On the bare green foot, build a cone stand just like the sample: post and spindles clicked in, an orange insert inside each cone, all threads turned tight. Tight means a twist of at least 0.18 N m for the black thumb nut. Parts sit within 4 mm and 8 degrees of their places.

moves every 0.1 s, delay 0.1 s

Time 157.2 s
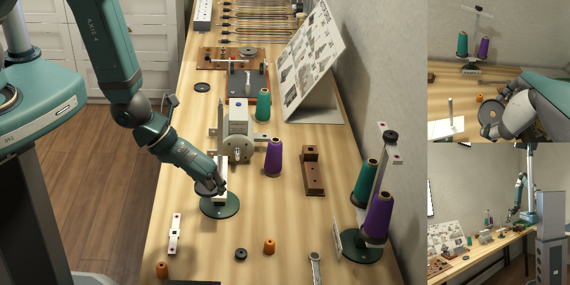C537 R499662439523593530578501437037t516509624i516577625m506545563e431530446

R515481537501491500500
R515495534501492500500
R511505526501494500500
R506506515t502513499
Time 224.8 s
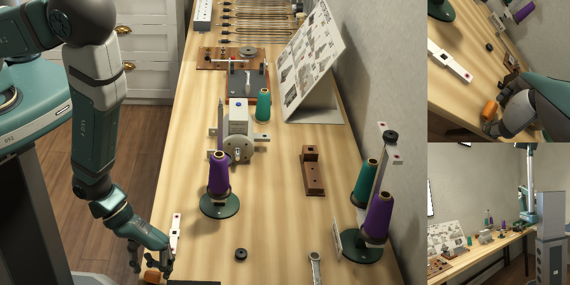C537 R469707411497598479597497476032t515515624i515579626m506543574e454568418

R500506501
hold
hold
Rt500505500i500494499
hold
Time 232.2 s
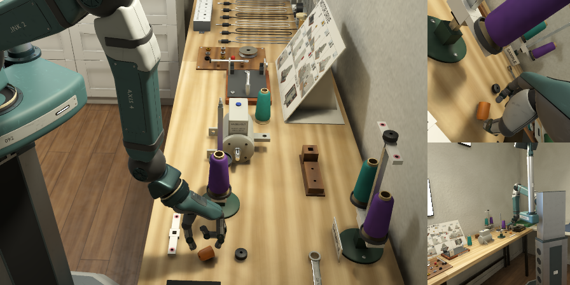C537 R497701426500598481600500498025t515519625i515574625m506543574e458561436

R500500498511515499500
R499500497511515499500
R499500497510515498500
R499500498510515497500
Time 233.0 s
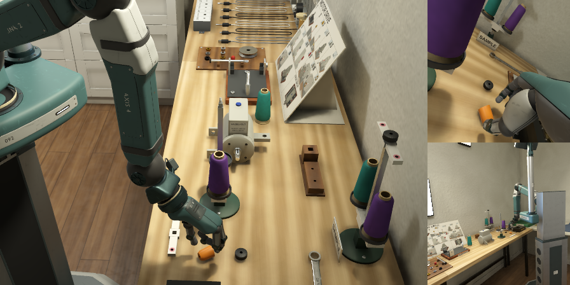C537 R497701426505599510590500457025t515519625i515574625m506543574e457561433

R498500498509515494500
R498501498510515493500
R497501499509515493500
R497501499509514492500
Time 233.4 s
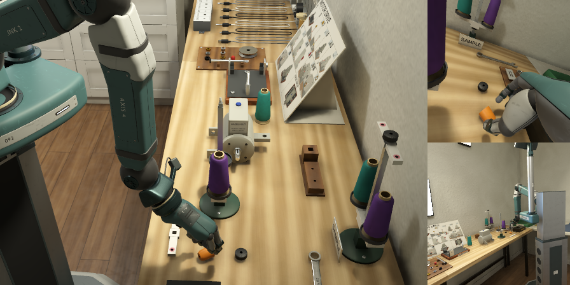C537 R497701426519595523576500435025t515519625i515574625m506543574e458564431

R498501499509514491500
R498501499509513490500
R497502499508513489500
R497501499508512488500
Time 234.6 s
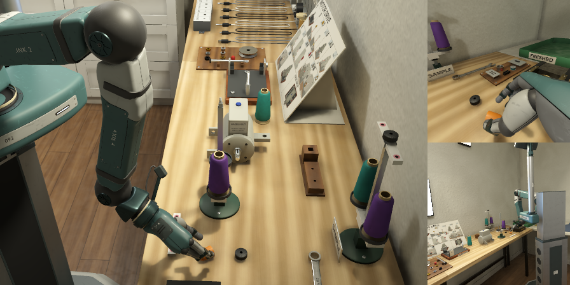C537 R496701426560573532547500412025t515519625i515574625m506543574e463579428

R500514500
R500513500
R500510500
R500507500
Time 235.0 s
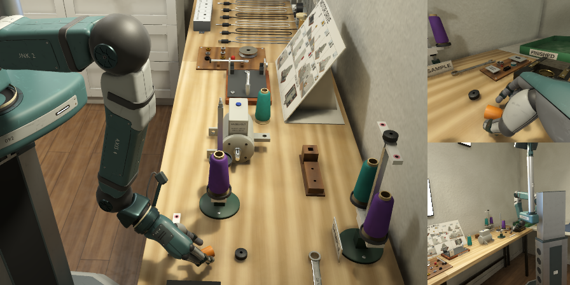C537 R496707426560573532547500412025t515519625i515574625m506543574e464584428

R500504500
hold
R500500500
Rt500506500i500496500
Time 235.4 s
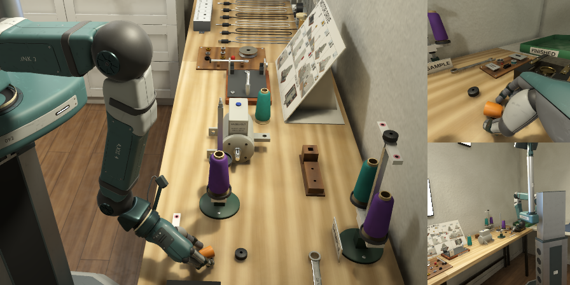C537 R496708426560573532547500412025t515519625i515574625m506543574e464585427

hold
Rt500506500
Rt500505500i500496500
Rt500505500
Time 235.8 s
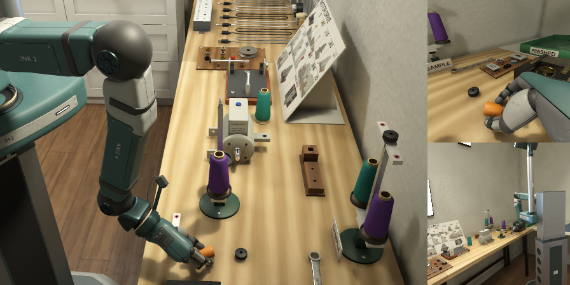C537 R496708426560573532547500412016t515526625i516570625m506543574e464585427

Rt500505500i500496500
Rt500505500i500496500
Rt500504500i500496500
Rt500501500i500499500
Rt500505498i500495498m500500499
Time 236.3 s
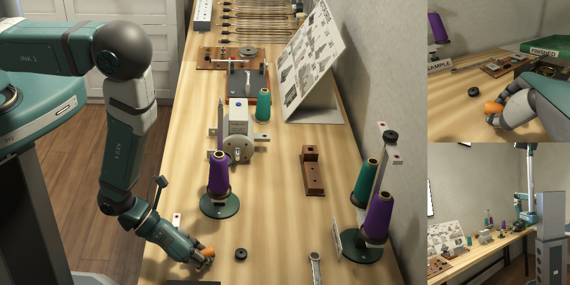C537 R496708426560573532547500412010t516530625i516567626m506543574e464585427

Rt500510496i501491497m500500497
Rt500511496i501489497
Rt501511497m500500497
Rm500500497
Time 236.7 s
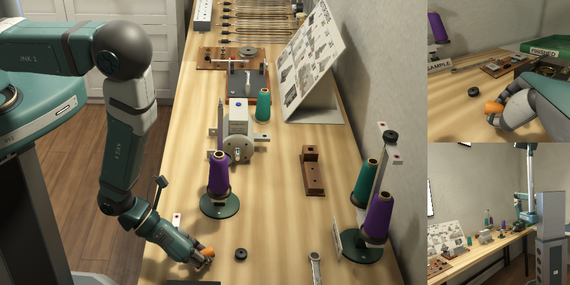C537 R496708426560573532547500412008t515531624i515565625m506543571e464585427

Rm500500497
Rm500500497
hold
R500499500m500500497
R500496500
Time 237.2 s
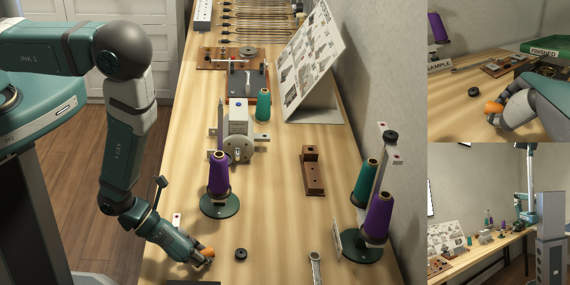C537 R496708426560573532547500412008t515532624i515565625m506544566e464585427

R500492500m500500497
R501490500497496505500
R502490500494492510500
R502493500492490513500t501510497m500501499
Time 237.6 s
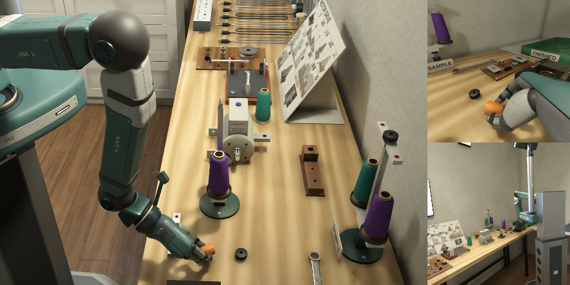C537 R496705426553579532552500415008t515532624i515565625m506544564e463578428

R503495500491488513500
R503496500491487513500
R503496501491487512500
R503497501491486511500
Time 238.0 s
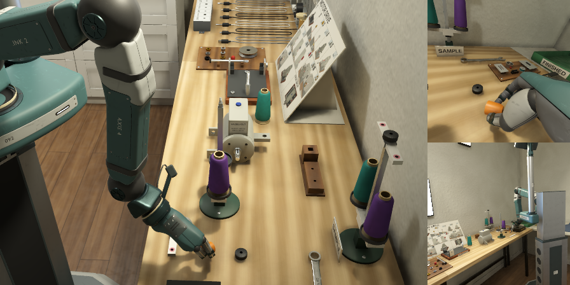C537 R497704426532591528567500425009t515532624i515565625m506544563e460569430

R502497501491486510500
R502497501491485509500
R502498501490485508500
R502498501490485507500
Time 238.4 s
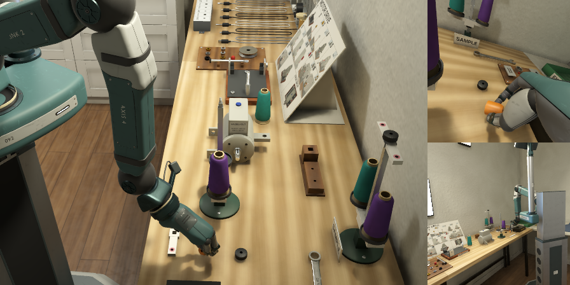C537 R497703426514597519581500442009t515532624i515565625m506544563e458565431

R502498502490485506500
R502498502490484506500
R502498502490484505500
R501498502490484504500
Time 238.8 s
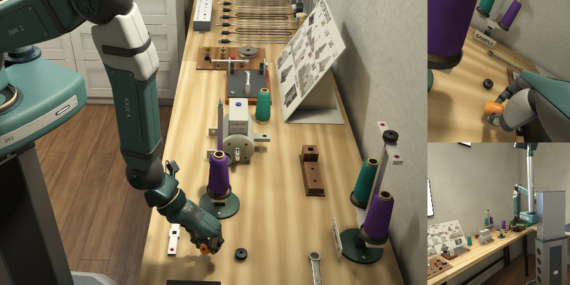C537 R497702426503600506593500462009t515532624i515565625m506544563e458563433

R500498502490484504500
R500499503489484503500
R501499503489484502500
R500499502489484502500
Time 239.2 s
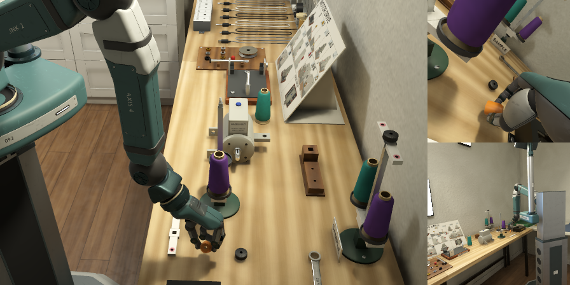C537 R497702426499599490599499486009t515532624i515565625m506544563e458562435

R500499502489484501500
R500499503489484500500
R500499503488485500500
R499499502488485499500
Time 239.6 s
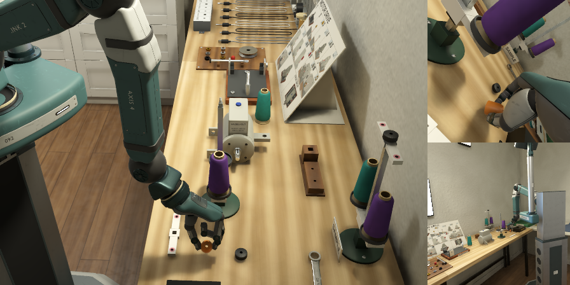C537 R497701427504596471599500512009t515532624i515565625m506544563e458562437

R499499502488485498500
R498499502487485497500
R498500502487486497500
R498500502487487496500
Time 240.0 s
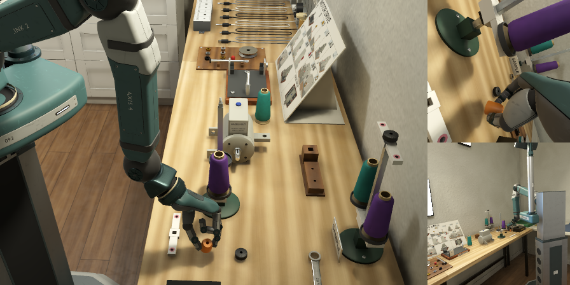C537 R497701427514589457595500530009t515532624i515565625m506544563e460564438

R498500502486487495500
R498500502486488494500
R498500502486488493500
R498500501485489493500
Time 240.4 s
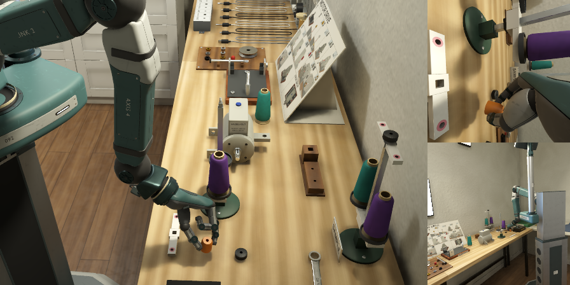C537 R497700427533575442587500549009t515532624i515565625m506545563e462569439

R497500501486491492500t500509497i502489497m500501499
R498500501491494495500
hold
hold
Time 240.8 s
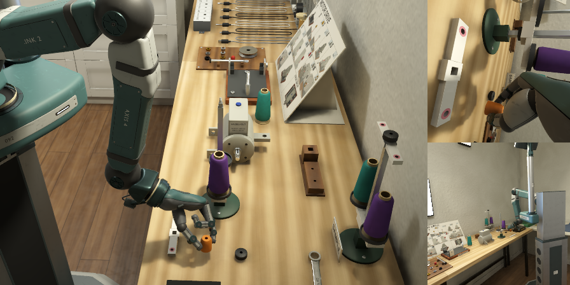C537 R497700427541566437583500555009t515531624i516565625m506545562e464574439

hold
R501486500
R502471500
R502458501500500499500
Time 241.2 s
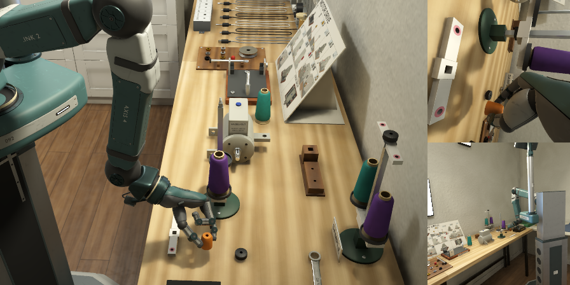C537 R497694427541566437583500555009t515531624i516565625m506545562e462568440

R504451501
R506448503
R506448504501499500500
R506448506500498500500
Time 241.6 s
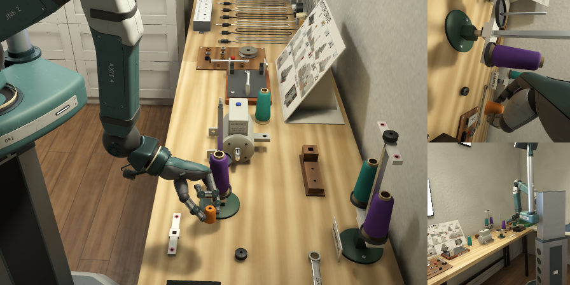C537 R499672429542566438583499556009t515531624i516565625m506545562e449547444

R506448508500498499500
R506449512500497499500
R506450516500496500500
R505452520500495500500
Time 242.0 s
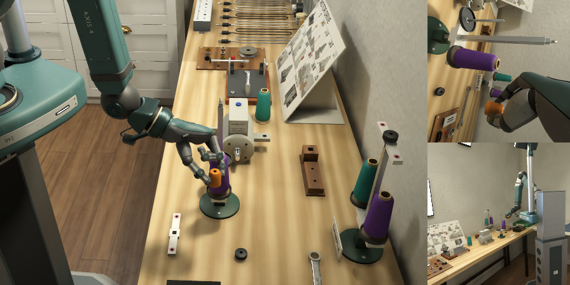C537 R502648435546566441580499561009t515531624i516565625m506545562e430529449

R504455524501494499500
R503458530501493499500
R501462535501492500500
R499468541500490500500
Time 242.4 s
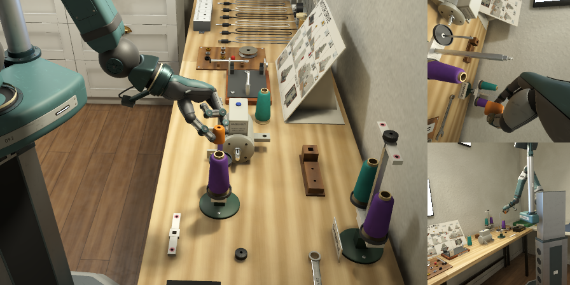C537 R503632446552566446574498567009t515531624i516565625m506545562e410520455

R498473545500489500500
R498480548501488499500
R498488550501488499500t502510497i501490497
R499502551501488500500
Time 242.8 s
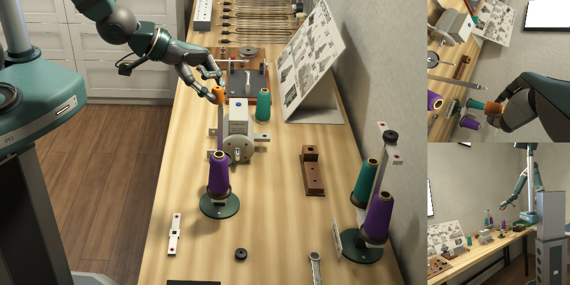C537 R502623465561566455562497579009t515531624i516565625m506545562e400518458

R500515548501489500500
R502532536501492500500
R504544523501495499500
R505551511
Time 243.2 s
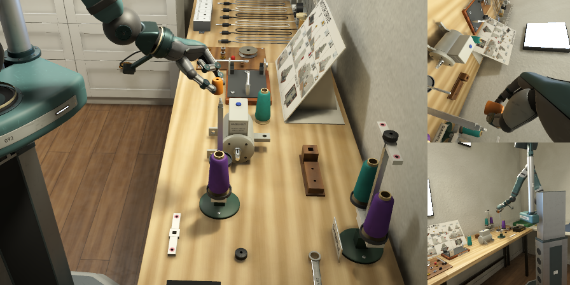C537 R502635480566566463552496585009t516531624i515565625m506545562e414521463

R505551503
R503543500
R501532499
R499517499
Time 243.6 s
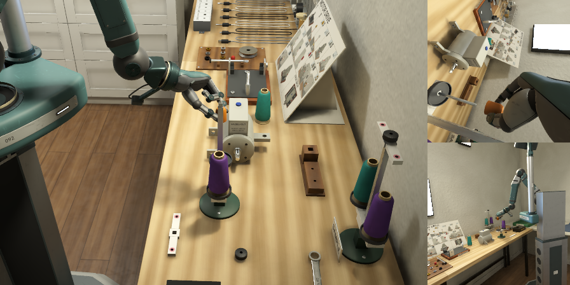C537 R504653481566566463552496585009t516531624i515565625m506545562e433532468

R499506500500500500500
hold
hold
R500502500
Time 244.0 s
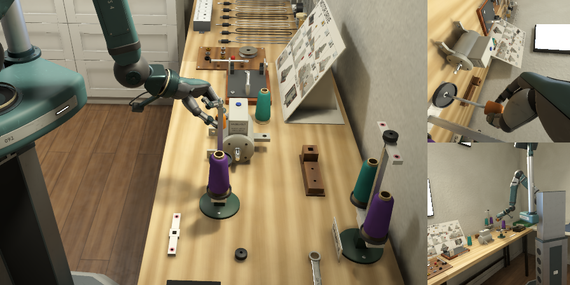C537 R504655481566566463552496585009t516531624i515565625m506545562e435533469

R500505499499500500500t500510498
R500506499
R500505500
R500505500
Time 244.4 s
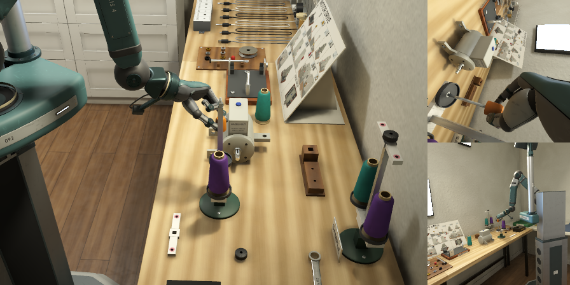C537 R504657481566565463552496586009t515531624i515565625m506545562e437535469

R500505500
hold
hold
hold
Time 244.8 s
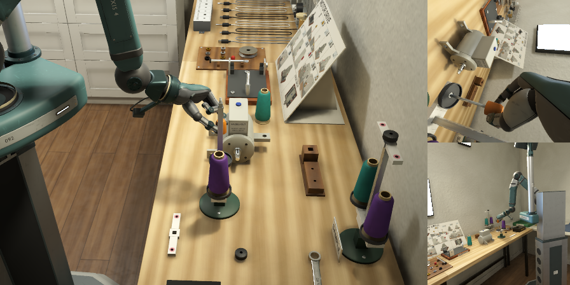C537 R504658481566565463552496586009t515531624i515565625m506545562e438536469

R500511501
R500524502500499501500
R500534502
R500538502
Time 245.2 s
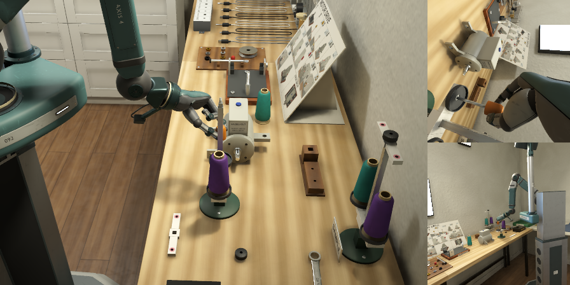C537 R504667481566566463551497586009t515531624i515565625m506545562e445543471

R499535502
R500527501
R499518501
R499512501
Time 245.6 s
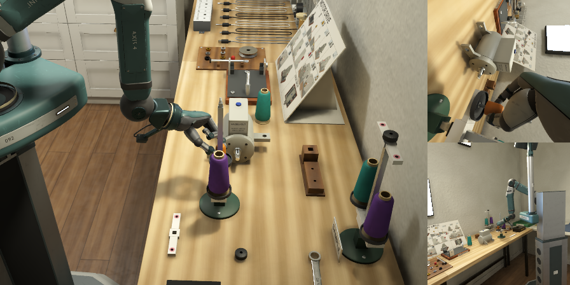C537 R504679482566566463551497586009t515531624i515565625m506545562e454554474

R499509501
R500507501
hold
hold
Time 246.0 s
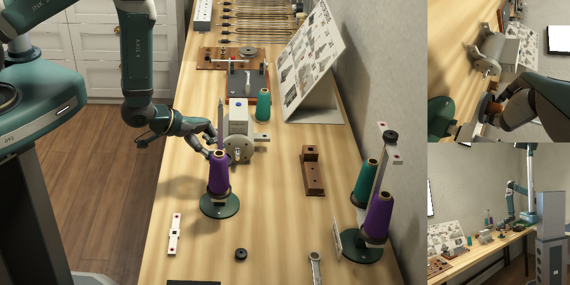C537 R504682482566566463551497586009t515531624i515565625m506545562e455557475

hold
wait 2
Rt500505499i501495499
Rt500501500i500500501
Rt500498500i500502500
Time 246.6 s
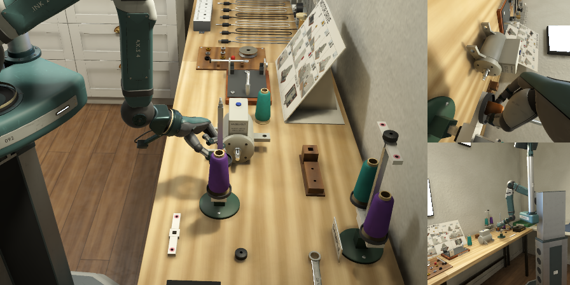C537 R504682482566566463551497586010t515530624i515565625m506545562e455557475

Rt500496500i500504500
Rt500491500i500506500m500499503
Ri500506500m500498507
Rt500495500i500502500m500498507
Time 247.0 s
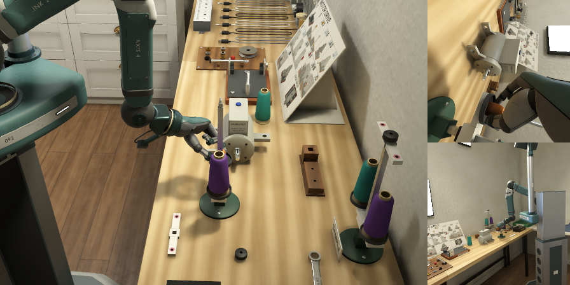C537 R504682482566566463551497586018t515524625i515570625m506545564e455557475

Rt500499500m500499507
R497497501499499499500m500500505
R491491504499498499500m500500504
R487487507500498500500i500501500
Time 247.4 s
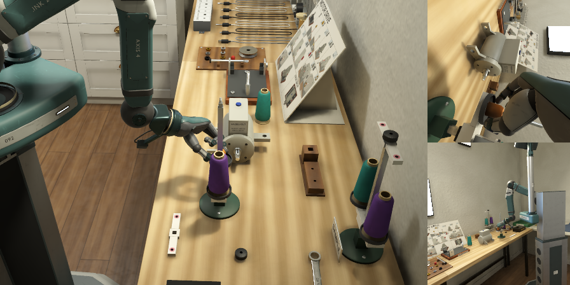C537 R503681483567565464550497587021t515522625i515571625m506543572e454555475

R486487507500498501500
R491491505500498500500
R496496503
hold
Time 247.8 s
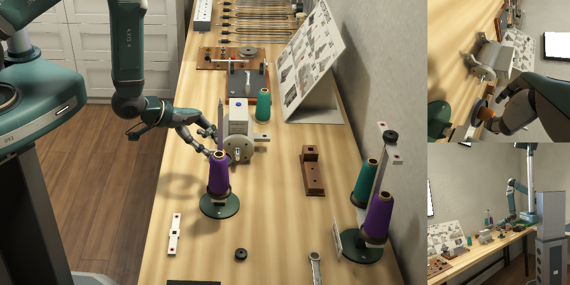C537 R499676485568565466547497588021t515522625i515572625m506543574e451551476

hold
hold
R502492511501499502500t500491500i500509500
R504485524502497504500
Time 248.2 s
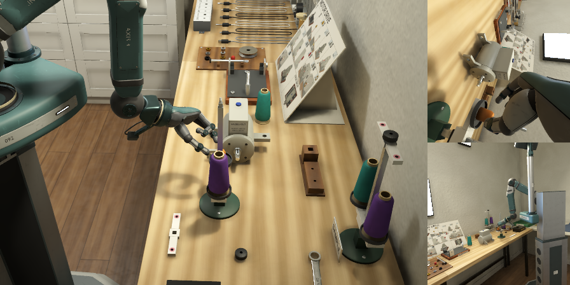C537 R499675487567566467547497588024t515520625i515574625m506543574e450550477

R506481535503495505500
R508481543503495505500
R511482547503494505500
R513484548503495506500
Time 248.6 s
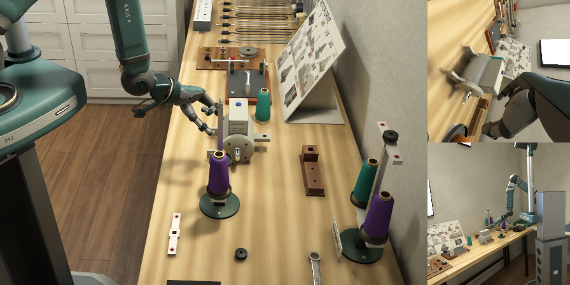C537 R502668504564572474540497592034t515513625i515581625m506543574e441542481

R515487548503496506500
R518490547503496506500
R521494546502497505500
R523496546502498505500
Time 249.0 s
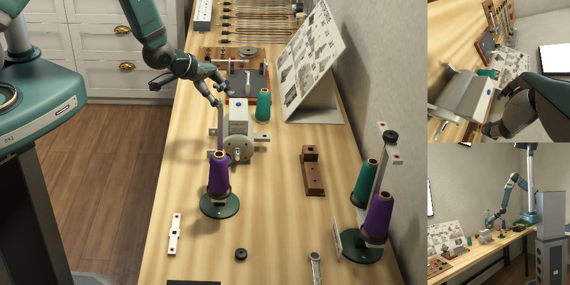C537 R509664524559578480536497593034t515513625i515581625m506543574e438542486

R525499546502499506500
R525502545502499506500
R525504545502500505500
R524505545502500505500
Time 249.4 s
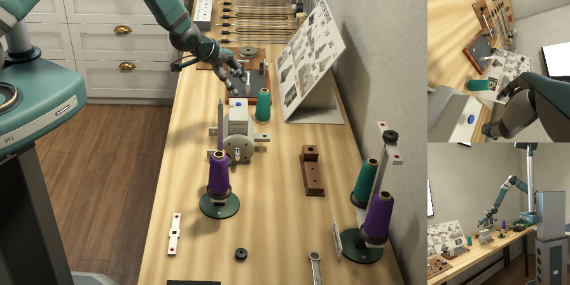C537 R520665543552584482535498594034t515513625i515581625m506543574e441549493

R523507546502500505500
R523510545502500505500
R523517541501501505500
R522523534501501504500
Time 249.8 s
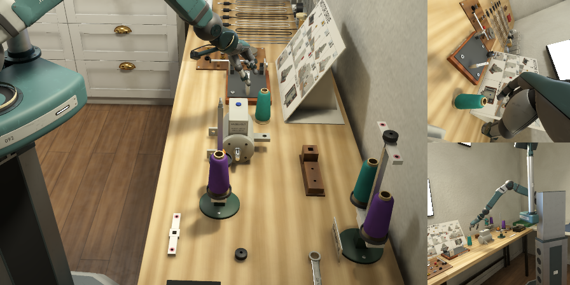C537 R530669561545588483535500593034t515513625i515581625m506543574e446564502

R517526522501502503500
R512524510501502502500
R506514503501502501500
hold
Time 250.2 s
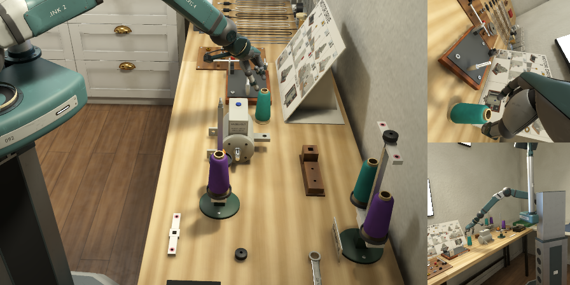C537 R535679567540590483538500593035t515513625i515581625m506543574e450577505

R500500500
hold
R500502500
R502508499
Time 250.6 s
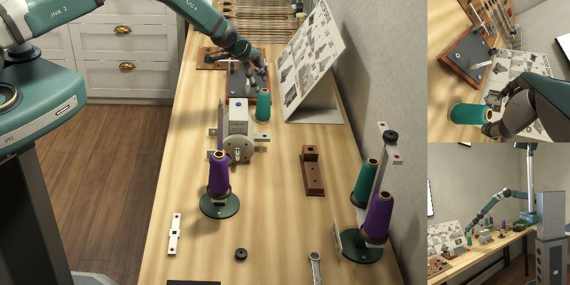C537 R535679567541590483538500592035t515513625i515581625m506543574e450577505

R504515498500501500500
R506518497
R506517497
R504516497
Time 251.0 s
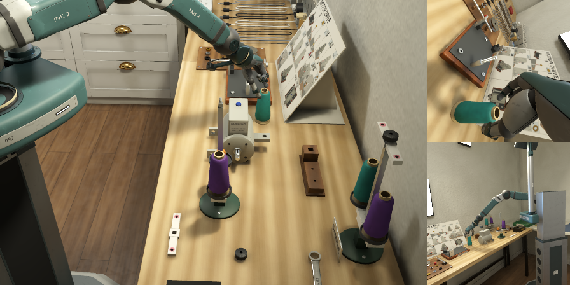C537 R538686567540590483539500592035t515513625i515581625m506543574e452584506

R504513498500501500500
R503507499
hold
R499500499
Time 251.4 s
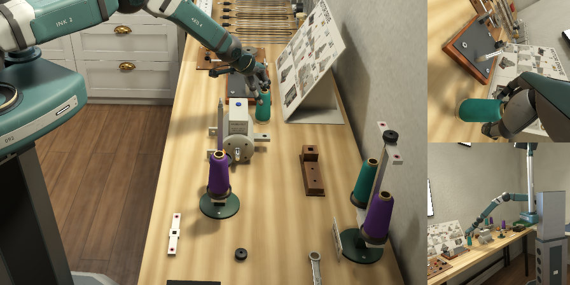C537 R539690566540590482540500592035t515513625i515581625m506543574e453587506

Rt500506500i500495500
hold
Ri500495500
Rt500504500i500495500
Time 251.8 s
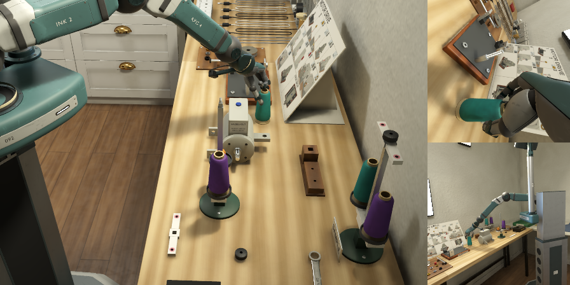C537 R539690566540590482540500592027t515518625i515576625m506543574e453587506

Rt500504500i500496500
Rt500504500i500496500
Rt500505500i500496500
Rt500505500i500496500
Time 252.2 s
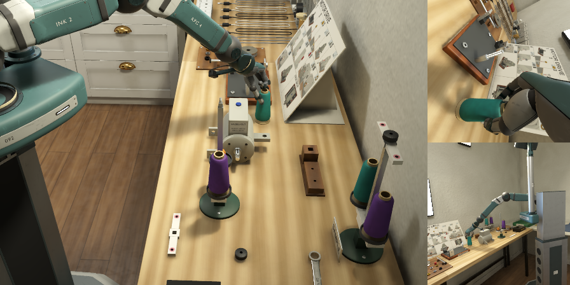C537 R538690566540590482540500592020t515523625i515572625m506543574e453587506

Rt500501500i500499500
Rt501507498i501494499m500500499
Rt501513496i501488497m500500497
Rt502517496i502483496
R500499500t501516496m500500497
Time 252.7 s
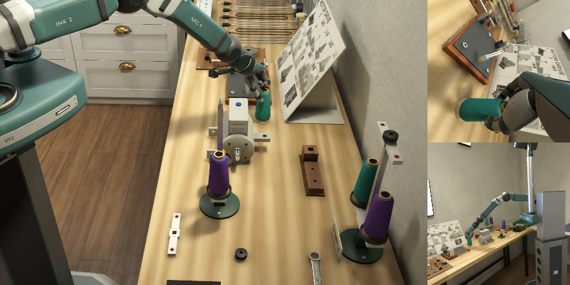C537 R538690566540590482540500592018t515524624i515571625m506543571e453587506

R500497500i502483496m500500497
R500493500t501516496m500500497
R500487500m500500497
R500482500
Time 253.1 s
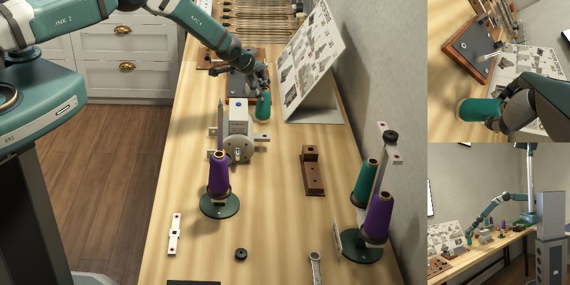C537 R539687566540590483540500592018t515524624i515570625m506543568e453585505

R500479500m500500497
R500480500
R500488499
Rm500501498
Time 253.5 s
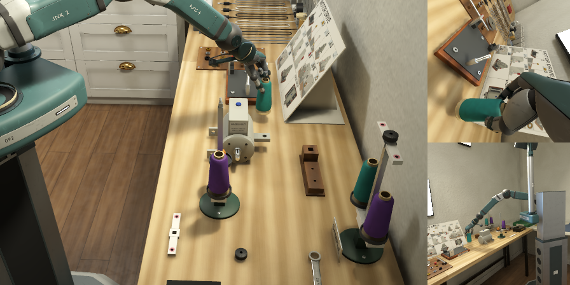C537 R539680566540590482540500592018t515524624i515570625m506543565e452579505

R500499500
hold
hold
hold
R499485499
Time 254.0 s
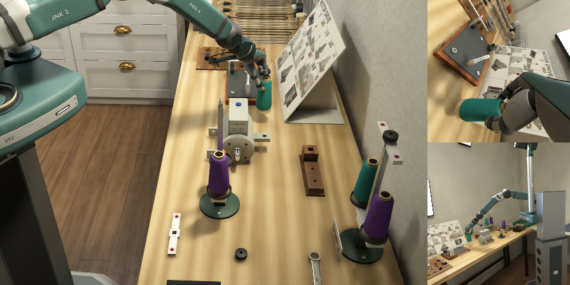C537 R539679566540590482540500592018t515524624i515570625m506544564e452579505

R499469497
R497456493
R495451489500501500500
R493450482500502500500
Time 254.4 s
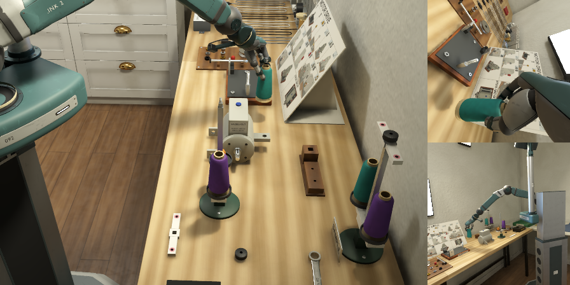C537 R538663564540590482540500592018t515524624i515570625m506544564e448566501

R491453475500503500500
R488458467500504500500
R487464462500504501500
R487471457500505501500
